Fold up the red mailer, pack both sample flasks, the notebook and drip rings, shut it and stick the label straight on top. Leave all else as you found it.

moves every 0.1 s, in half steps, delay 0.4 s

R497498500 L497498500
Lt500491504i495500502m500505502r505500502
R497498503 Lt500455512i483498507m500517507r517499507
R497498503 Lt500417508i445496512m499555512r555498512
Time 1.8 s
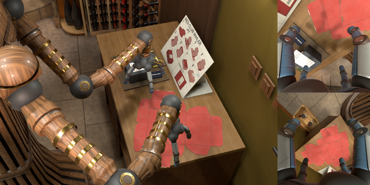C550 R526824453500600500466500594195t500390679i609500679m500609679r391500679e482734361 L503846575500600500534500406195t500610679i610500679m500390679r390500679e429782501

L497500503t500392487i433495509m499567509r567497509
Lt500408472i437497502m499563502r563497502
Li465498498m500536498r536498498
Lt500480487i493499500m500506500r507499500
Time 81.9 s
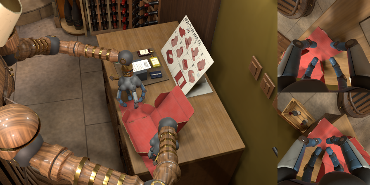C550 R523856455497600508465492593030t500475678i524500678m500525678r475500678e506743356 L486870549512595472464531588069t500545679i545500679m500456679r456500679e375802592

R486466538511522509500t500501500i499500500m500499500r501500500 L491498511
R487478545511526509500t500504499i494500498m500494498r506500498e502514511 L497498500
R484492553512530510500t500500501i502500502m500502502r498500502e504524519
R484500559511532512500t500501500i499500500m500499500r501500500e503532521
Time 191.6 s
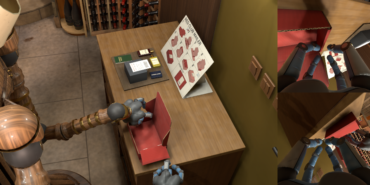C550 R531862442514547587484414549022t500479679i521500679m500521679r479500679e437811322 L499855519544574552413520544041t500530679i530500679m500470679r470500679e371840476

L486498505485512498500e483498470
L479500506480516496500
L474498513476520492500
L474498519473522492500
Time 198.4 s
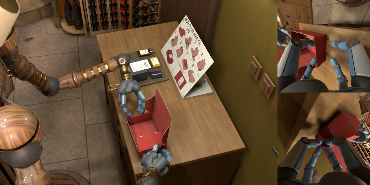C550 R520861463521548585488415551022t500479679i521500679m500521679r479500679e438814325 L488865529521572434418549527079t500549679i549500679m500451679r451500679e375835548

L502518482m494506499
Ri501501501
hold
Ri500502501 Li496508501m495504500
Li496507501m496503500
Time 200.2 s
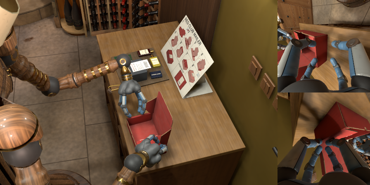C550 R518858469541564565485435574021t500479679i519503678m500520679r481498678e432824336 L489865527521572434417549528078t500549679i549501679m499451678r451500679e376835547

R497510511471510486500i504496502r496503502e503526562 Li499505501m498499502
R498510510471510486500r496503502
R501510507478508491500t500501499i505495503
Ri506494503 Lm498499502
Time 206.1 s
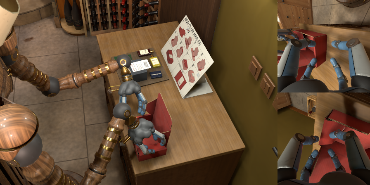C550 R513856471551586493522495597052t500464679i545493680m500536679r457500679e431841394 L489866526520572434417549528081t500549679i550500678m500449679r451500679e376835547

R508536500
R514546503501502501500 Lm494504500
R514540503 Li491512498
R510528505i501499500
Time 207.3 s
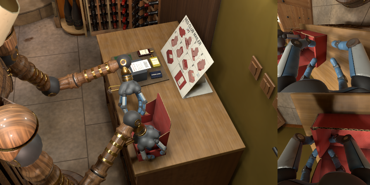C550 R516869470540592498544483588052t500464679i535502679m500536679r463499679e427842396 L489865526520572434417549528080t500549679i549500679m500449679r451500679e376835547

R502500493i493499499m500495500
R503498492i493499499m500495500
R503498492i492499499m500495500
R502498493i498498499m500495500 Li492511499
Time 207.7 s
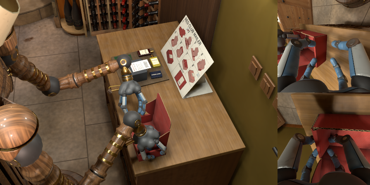C550 R516869470540592498544483588048t500464679i533501680m500532679r463500679e427842396 L489865526520572434417549528080t500549679i550500679m500450679r451500679e376835547

R502500493m500495500
R502500493m500495500
Rt500501500i494497498m500498499r502500499
Rt500506498i488497495m500492496r509500497 Lm493506499
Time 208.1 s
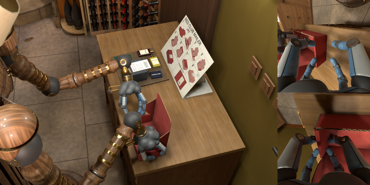C550 R516869469539592498544483588042t500464679i530503681m500526679r464500679e426842396 L489865526520572434417549528080t500549679i550500678m500450679r451500679e376835547

hold
Rr506500498
Ri491497496r503500498
Rt500501499i490497496m499493496r504500498
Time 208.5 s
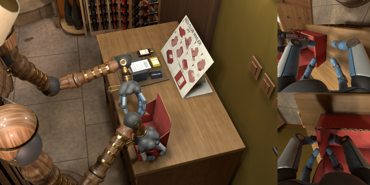C550 R516868469540592499544482588039t500465679i531503680m500524679r465500679e425842396 L489866526520572434417549528080t500549679i550500679m500449679r451500679e376835547

Rt500502499i489497495m499492496r505500498
Rt500503499i488497495m499491496r506501498 Lm493507499
Rt500503499i488497494m499491495r508501497
Rt500504498i488496494m499490494r508501496
Ri487496494m499489494r509501496
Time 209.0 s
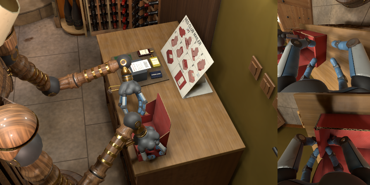C550 R516868469540592499544482588030t500470677i526503678m501520677r470499677e425842396 L489866526520572434417549528080t500549679i550500679m500449679r451500679e376835547

Rt500505498i487496494m499489494r510502496
Ri486496493m498488493r511502495
Rt500506497i486495493m498487493r512502494 Lm493508498
Ri486495492m498486492r513502493
Rt500507496i485495492m498485492r514502493
Rt500508496i484495491m498485491r514502493
Rm497484490r515503492 Lm492508498
R500500492500500500500t500509496i484494491m497483490r516503492 L497518497
R502500487503500500500t500510495i484494490m497482489r517503491 Lm492509498
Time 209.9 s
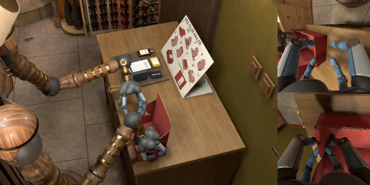C550 R516868469540592499544482588025t500472676i520505676m502517676r472497676e425842396 L489865526520572434417549528081t500549679i550500679m500449679r451500679e376835547

R505500485503500500500t500510495i483494490m497482489r517503491 L497518500i492512499m493508498
R506500483503500500500t500511494m496481488r518504490 L499516499m504497501
R508500482503498500500i482494489m496481487r518504490 L499514499i489515498m507494501
R508500482503498500500t500511494i481494488m496480487r518504490 L496514498i487516497m506494501
R509500481503500500500t500511494i479493487m495479486r518504489 L496514501i485517497
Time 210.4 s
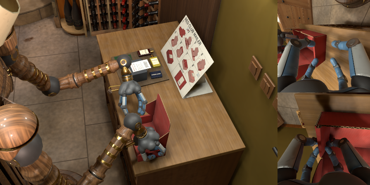C550 R516868468539592501543481588023t500473676i518506675m504516675r474496675e423843396 L489866527519572434417548528075t500549679i551498679m494455678r451500679e376835548

R502500487503500500500m496479486r519505489 Li502494500
R500500492500500500500t500512494i479494487m496478485r520506488 Li507490501
Rt500513493i479494486m497477484r521506487 L497498500i508489501
Ri478494486r522506487
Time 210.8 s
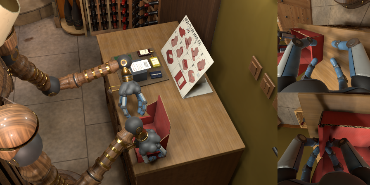C550 R517868465538592505542478588020t500475675i517506674m504514674r476495674e420844396 L488868527519573434417547529078t500549679i545510678m499452678r451500679e376835547

R499500499500500500500t500514492i478495485m497476483r523506486
Ri477495484
Rm498477483
hold
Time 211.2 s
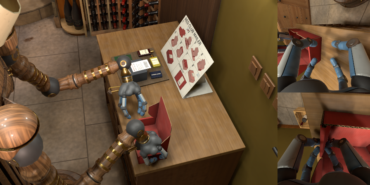C550 R518868464538592507542477588018t500475674i515506674m503513674r477495674e418844396 L488868528520574436417547530079t500549679i548503679m500451679r451500679e375835546

Rt500507496i483499488m500482487r515506491
R497500497t500502499i490499493m500489492r508506496 L499498496
Ri491499494r507507496
Rt500502499r507507496
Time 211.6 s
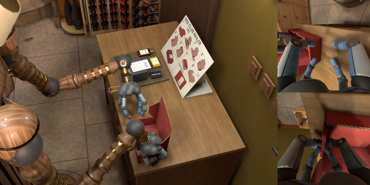C550 R518868464537592507542476588009t500480672i511501671m500509672r482495671e418844396 L488868528520574436417547530079t500549679i549500679m500451679r451500679e375835546

Rt500505498i487499492m500485490r511507494 L499500499
Rt500502499i490499494m500488492r508507496
R499502499497500500500
R499504499494500500500
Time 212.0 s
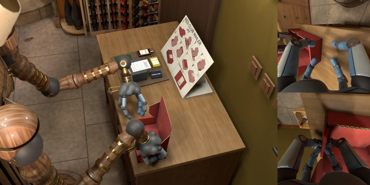C550 R518868464537592507542477588011t500479672i512501672m500510672r481495672e418844397 L488868527520574436417547530079t500549679i550500679m500451679r451500679e375835546

R499506499490500498500t500505497i487499491m500485489r511507494
R500508500490500498500t500507496i483499489m500481487r514507492e524496491
R500510500490500498500t500509495i481499487m500478484r517507490e526496490
R501514499489500500500m500480485
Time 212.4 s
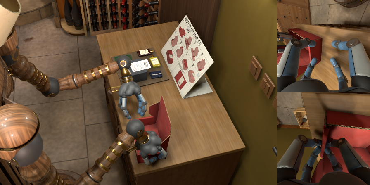C550 R518869464538592506542477588011t500479673i512501672m500510672r481495672e418844397 L488868527520574436417547530079t500549679i550500679m500451679r451500679e375835546

R501514499490500501500r517508490
R500514497494500500500
R502514496
Rt500509495r518506489
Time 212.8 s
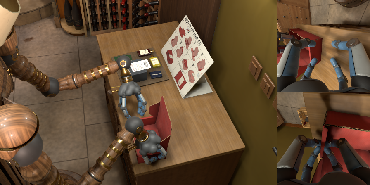C550 R518869464539592499542483589010t500480672i512501672m500510672r481494672e422843395 L488868527520574436417547530079t500549679i550500679m500451679r451500679e375835546

hold
hold
Rm500480486
L501498499
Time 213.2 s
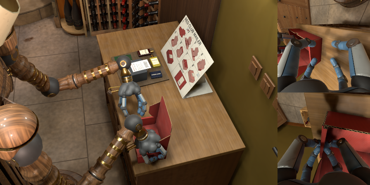C550 R518869464540591496541486590010t500480672i512502671m500510672r481494672e424843395 L488868527520574436417547530079t500549679i550500679m500451679r451500679e375835546

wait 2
L500500497
hold
L499496499
R500512497 L495470521e502488526
R500510497 L491436549501502499500t500502500i502500500m500498500r498500500
R499506499 L489428565509512497500t500507500i507500500m500493500r493500500
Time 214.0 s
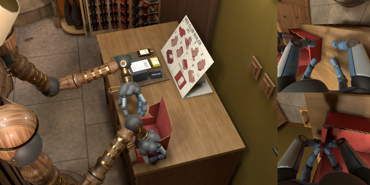C550 R518869464540591496541486590010t500480672i512502671m500510671r481493672e424843395 L489869527520574436417547530079t500549679i550500679m500451679r451500679e376835547

R499504499 L492440568516522496500t500513500i513500500m500487500r487500500
L495454562519528496500t500513500i514500500m500486500r486500500e522442589
R499504499 L495462556520530495500t500509500e515430601
R497504508499500501500 L495466556521530494500i505500500e512422601
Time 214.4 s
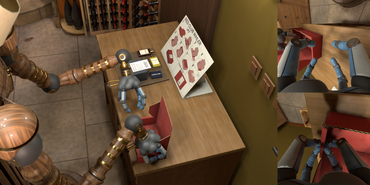C550 R518869464540591496541486590010t500480672i512502671m500510672r481493672e424843395 L487860535519575437418548532081t500551679i550500679m500450679r450500679e376833551

R495504521 L494466555521530494500e511416597
R493504534499498501500i481498487 L494466555521530497500e510410589
R493504539500496500500 L495468556520530495500e512416574
R491504544500496500500 L499472555520530495500e514428556
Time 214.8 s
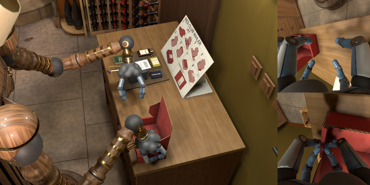C550 R518869464540592496541486590010t500480672i512502671m500509672r481493672e424843395 L486850549510584446429544555109t500564679i564500679m500436679r436500679e380821570

R490502548r518508489 L501478557521528494500e517424553
R490502551501496501500 L505484558521528494500e515428546
R490504551501494501500 L509488563521528494500
R491504546 L513496564523530495500
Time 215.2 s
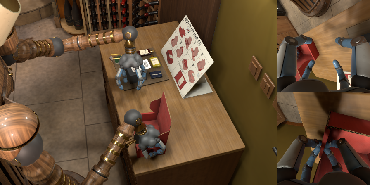C550 R517869472540592496540486591009t500480672i511502671m499509671r481493672e430841395 L485844563502591459446536577111t500565679i565500679m500435679r435500679e381803589

R491502544499496501500 L518502566523530495500
R493504539499496501500 L523510566521528494500
R495504532500496500500 L526516569521528494500
R495504518 L527516570524528494500
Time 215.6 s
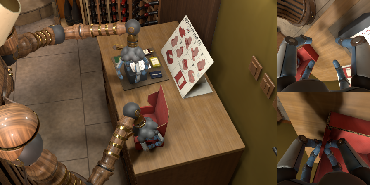C550 R515869483540592497537486592009t500480672i511502671m499509672r481493672e439838398 L486841577498597474467524591111t500565679i565500679m500435679r435500679e384788599

Rt500507495i484498489m501483488r516507490 L525514567524528494500e520470506
Rt500503498i493499496m500493495r507503496 L515508543517520495500e511478506
Rt500499500i501500500m500501500r500500501 L505502514
Rr499500500
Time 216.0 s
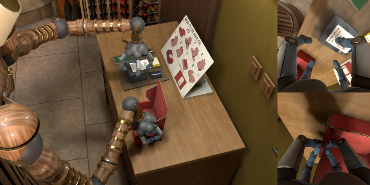C550 R514869492540592498535487593009t500480672i511502671m499509672r481493672e445836401 L492844594498599490490510599111t500565679i565500679m500435679r435500679e388781601

R499502499t500498500i502500500m501502500r498501500
R499502499t500498500i502500500r498501500
hold
hold
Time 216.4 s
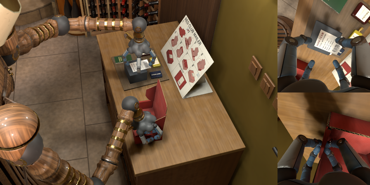C550 R514869492540592498535487593012t500479672i512502672m499511672r480491672e445836402 L495846602500600500502500600111t500565679i565500679m500435679r435500679e391776603

R497498497r499502500
R489486494t500501500
R478470491t500503500
R472462491
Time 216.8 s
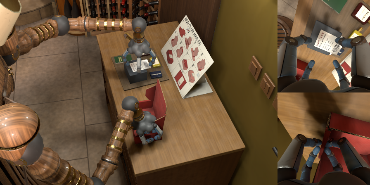C550 R513870492540592498535487593015t500477672i515502672m499512672r478491672e445836402 L495846602500600500501500600111t500565679i565500679m500435679r435500679e390777603

R469462490501500501500
R465458486504498502500
R464450479507494502500i499499499
R459442470513492505500e472512482
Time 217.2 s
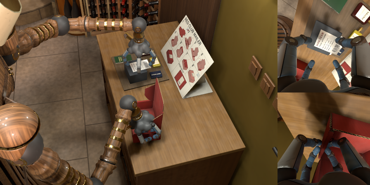C550 R510865491540592498535487593014t500479672i515503672m499513672r478492672e444836402 L495846602500600500501500600111t500565679i565500679m500435679r435500679e390777603

R456438464517490506500t500501499i499498499
R470458473511492503500t500502499
R488484490504496502500i498498499r501502500
hold
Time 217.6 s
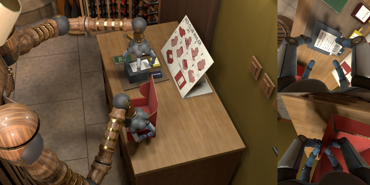C550 R503855488539592503532483593013t500480672i515503672m499513672r478492672e440838401 L495846602500600500501500600111t500565679i565500679m500435679r435500679e390777603

Rr501501500
hold
hold
hold
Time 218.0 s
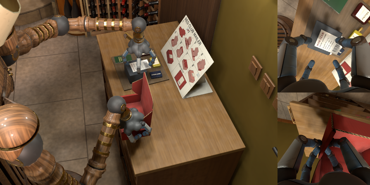C550 R497848484536592512528477593013t500480672i515502672m499512672r478493672e433840398 L495846602500600500501500600111t500565679i565500679m500435679r435500679e390777603

R497498494 L496496496
hold
Ri498498499
Rt500502499
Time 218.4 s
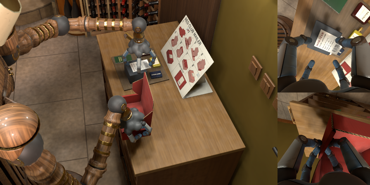C550 R497848484536592511528477593013t500480672i515502672m499513672r478493672e433840398 L495846602500600500501500600111t500565679i565500679m500435679r435500679e390777603

Ri497498499
R506502500499502499500
R524512511496504498500
R538520520493506498500
R543522523490506498500
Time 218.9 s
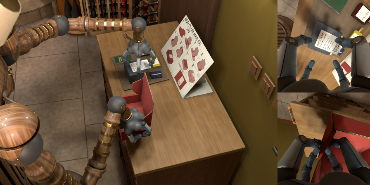C550 R497848484536592511528477593013t500480672i515502672m499512672r478493672e433840398 L495846602500600500501500600111t500565679i565500679m500435679r435500679e390777603

R542522521492506497500
R538526517493506496500
R531532512494504497500
R521538508
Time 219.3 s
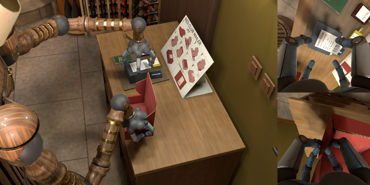C550 R502851487537592507531481593013t500480672i515502672m499513672r478493672e440838399 L495846602500600500501500600111t500565679i565500679m500435679r435500679e390777603

R513540502r501500499
R507538499501500499500t500502499e495502494
R504534499
R501530499
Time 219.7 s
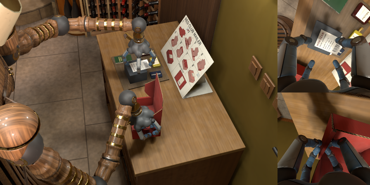C550 R511858491539592498535487593013t500480672i515502672m499513672r478493672e449834403 L495846602500600500501500600111t500565679i565500679m500435679r435500679e390777603

R497522497t500499499i500498499m500503500r499501500
Rt500486503i519497503m500519504r486505504
Rt500475506i533496506m501529506r473505506
R500498497t500472506i541496506m501531506r465506506
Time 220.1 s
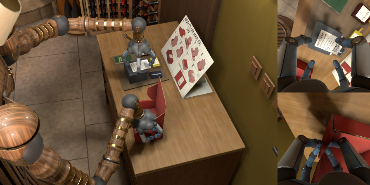C550 R513866492540592498535487593012t500480672i514502672m499513672r478492672e447835402 L495846602500600500501500600111t500565679i565500679m500435679r435500679e390777603

Rt500483503i523500504m501521503r469507503
Rt500493501i509501502m500512501r478506501
Ri501502501r487505500
Ri499501501r495502501
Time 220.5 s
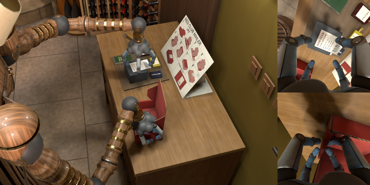C550 R513869492540592498535487593040t500468675i529500674m499527675r466496675e445836401 L495846602500600500501500600111t500565679i565500679m500435679r435500679e390777603

Ri498500501m500501501r501500501
Ri498500500r505499501
Rr508498500
Rr509498500
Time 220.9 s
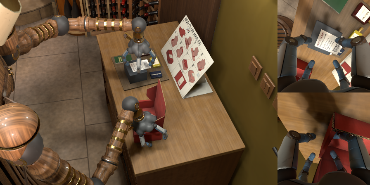C550 R513869492540592498535487593078t500450678i552500679m500549678r435503678e445836401 L495846602500600500501500600111t500565679i565500679m500435679r435500679e390777603

Rr509498500
Rr508498500
Rr507498500
Rr505499499
